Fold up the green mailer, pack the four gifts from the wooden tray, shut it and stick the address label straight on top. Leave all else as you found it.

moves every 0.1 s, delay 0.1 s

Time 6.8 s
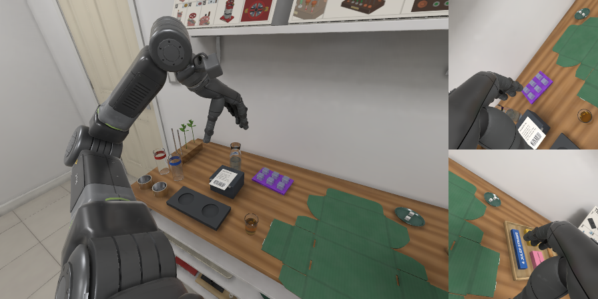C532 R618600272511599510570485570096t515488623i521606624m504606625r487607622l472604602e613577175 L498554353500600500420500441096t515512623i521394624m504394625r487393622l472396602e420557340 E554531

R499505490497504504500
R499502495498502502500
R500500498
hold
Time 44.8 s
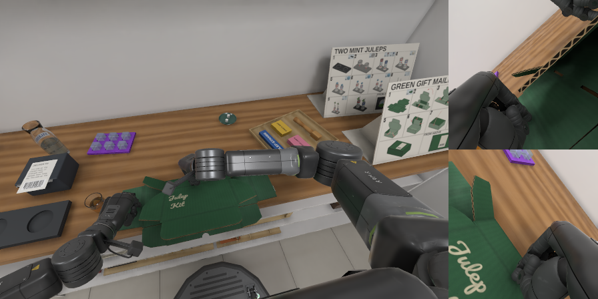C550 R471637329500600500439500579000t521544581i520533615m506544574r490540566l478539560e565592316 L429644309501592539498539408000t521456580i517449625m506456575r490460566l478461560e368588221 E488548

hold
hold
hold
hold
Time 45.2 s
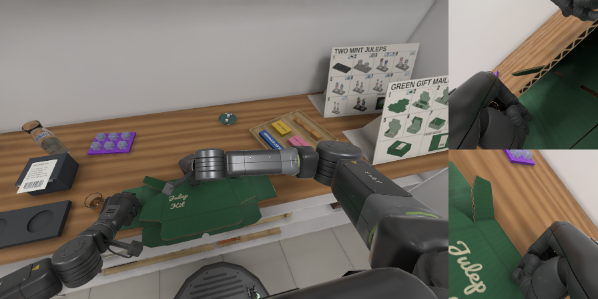C550 R471637329500600500439500579000t521544581i520533615m506544574r490540566l478539560e565592316 L429644309501592539498539408000t521456580i517449625m506456575r490460566l478461560e368588221 E488548

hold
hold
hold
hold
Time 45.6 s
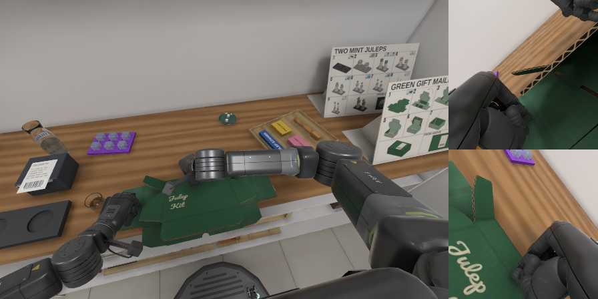C550 R471637329500600500439500579000t521544581i520533615m506544574r490540566l478539560e565592316 L429644309501592539498539408000t521456580i517449625m506456575r490460566l478461560e368588221 E488548

Ri496523511
hold
hold
hold
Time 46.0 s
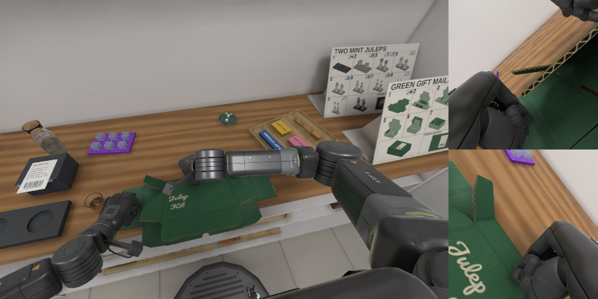C550 R471637329500600500439500579000t521544581i520533615m506544574r490540566l478539560e565592316 L429644309501592539498539408000t521456580i517449625m506456575r490460566l478461560e368588221 E488548

Ri495524511
hold
hold
hold
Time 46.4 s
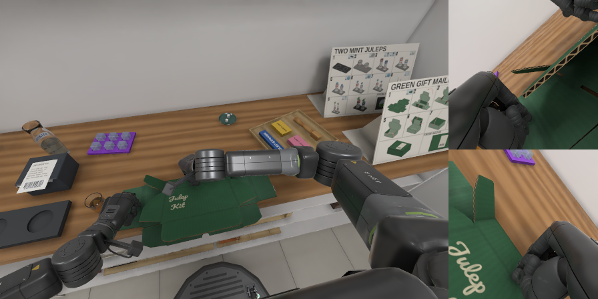C550 R471637329500600500439500579000t521544581i520533616m506544574r490540566l478539560e565592316 L429644309501592539498539408000t521456580i517449625m506456575r490460566l478461560e368588221 E488548

Ri495525511
hold
hold
hold
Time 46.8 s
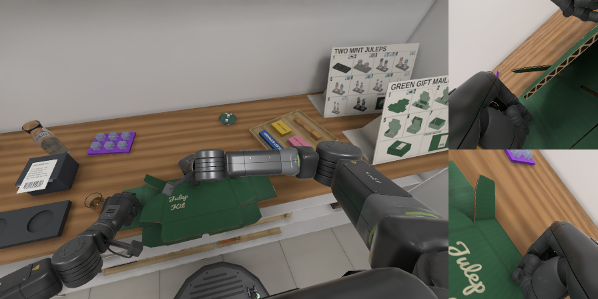C550 R471637329500600500439500579000t521544581i520533616m506544574r490540566l478539560e565592316 L429644309501592539498539408000t521456580i517449625m506456575r490460566l478461560e368588221 E488548

hold
Ri495526511
hold
R498501505496503497500 Li499494501
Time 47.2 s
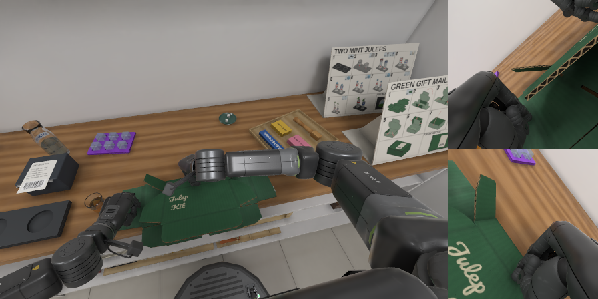C550 R471637329500600500439500579000t521544581i520533616m506544574r490540566l478539560e565592316 L429644309501592539498539408000t521456580i517449625m506456575r490460566l478461560e368588221 E488548

R498493508490506493500
R503485509486509490500
R511480506486509490500i496521507
R523476503486509491500i498510504
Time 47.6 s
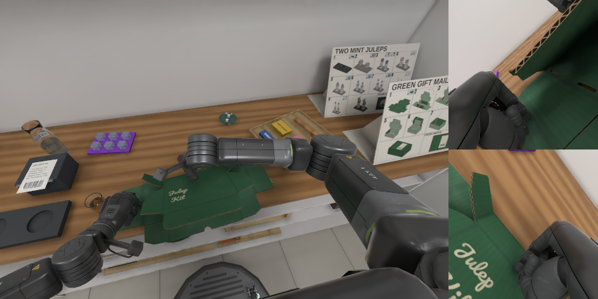C550 R472633329508599486446516583000t521544581i517550624m506544574r490540566l478539560e561589317 L429644309501592539498539408000t521456580i516447626m506456575r490460566l478461560e369588220 E488548

R532472500487509492500i500502501e512481506 Li500498500
R537469499489507494500i501495499e520480505
R537468498492504496500i501494498 Li500499500
R538467500494502497500i501494498
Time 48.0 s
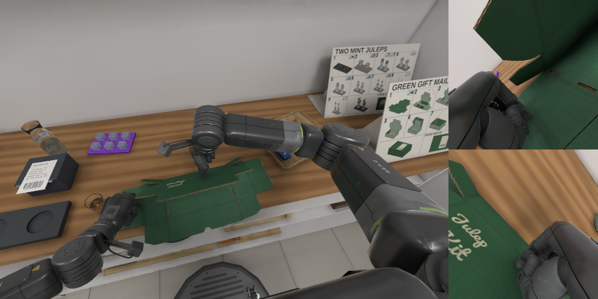C550 R484622328515594470457534584000t521544581i516555626m506544574r490540566l478539560e564582320 L429644309501592539498539408000t521456580i516447626m506456575r490460566l478461560e369588220 E488548

R537467501496501498500i501494498 Li500500499
R535466506498501498500i501495499
R533467511499502499500i500497500
R526469521501504500500 Li500501499
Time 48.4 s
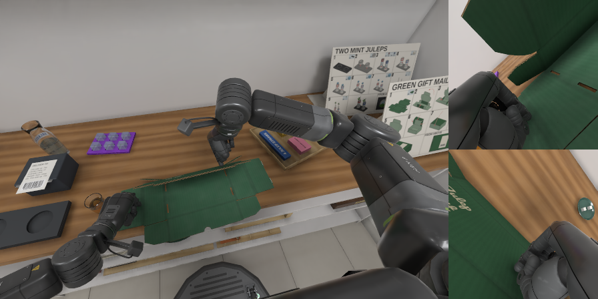C550 R498609329517593466460538583000t521544581i517549625m506544574r490540566l478539560e575576319 L429644309501592539498539408000t521456580i516447626m506456575r490460566l478461560e369588220 E488548

R519474531503506501500
R512480541506507502500 Li500502499
R510485545507506503500
R513490545508505503500
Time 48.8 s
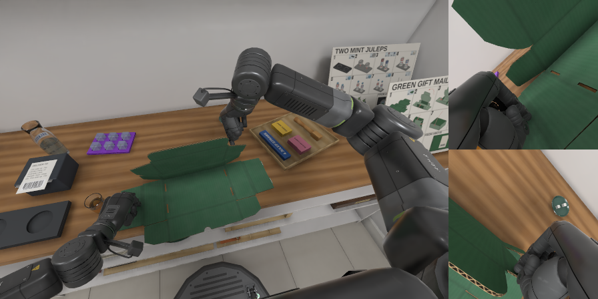C550 R505599341512595470466533588000t521544581i517548625m506544574r490540566l478539560e581570319 L429644309501592540498540408000t521456580i516448626m506456575r490460566l478461560e369588220 E488548

R518493543509504503500 L501508499i500502499
R526498537509503504500 L506495497496504500500
R531504530508501506500e531501484 L513479495494510501500i500503499
R530514520506501510500 L520475499494516502500i500501499
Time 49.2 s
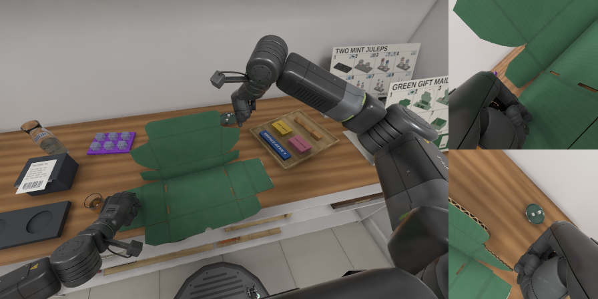C550 R513597357506598480469521592000t521544581i517548625m506544574r490540566l478539560e586568317 L431643308502593537496537407000t521456580i517452625m506456575r490460566l478461560e369588219 E488548

R524523512504502514500 L523484504496519504500
R517531506503502518500 L524495508497520504500i500498501
R512534504502503519500 L524499510497521504500i500498501
R509539502502503520500 L524500511497521504500e501497528
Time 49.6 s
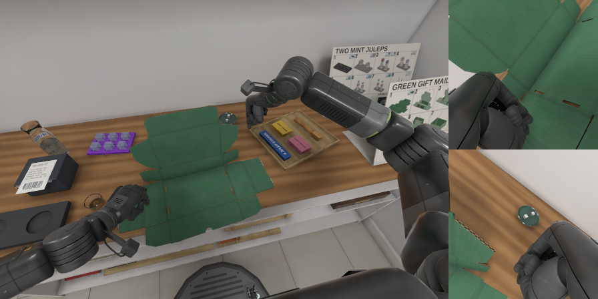C550 R520607362487598485467510594000t521544581i517548625m506544574r490540566l478539560e599573307 L439638309506595531471531410000t521456580i517453624m506456575r490460566l478461560e367584225 E488548

R506541500503503520500 L524500510498521504500i499500500e502495530
R503545497504504519500 L524500510498521504500i500501500
R500546494506505519500 L524499510497520504500
R498550492506505519500 L524500510497520505500
